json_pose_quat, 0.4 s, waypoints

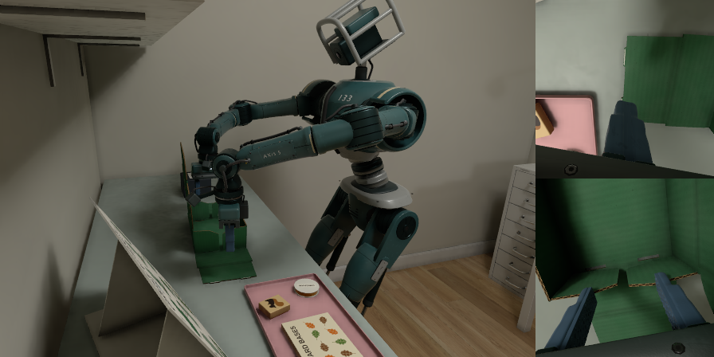R 519 -103 83, 1 2 -100, 100 -7 1, 63. L 554 277 97, -1 0 -100, -27 -96 1, 0. Base. Camera 769 1066 532, -35 -89 -30, -93 36 2
{"right": {"position": [0.519, -0.103, 0.083], "rotation": [0.004, -0.731, -0.683, -0.012], "gripper": 0.063}, "left": {"position": [0.554, 0.277, 0.097], "rotation": [0.002, 0.991, -0.134, -0.006], "gripper": 0.000}, "base": [0.000, 0.000, 0.000]}

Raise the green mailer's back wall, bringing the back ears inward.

{"right": {"position": [0.520, -0.105, 0.068], "rotation": [0.011, -0.730, -0.683, -0.002], "gripper": 0.065}, "left": {"position": [0.560, 0.297, 0.086], "rotation": [0.002, 0.993, -0.119, -0.004]}, "base": [0.000, 0.000, -0.001]}
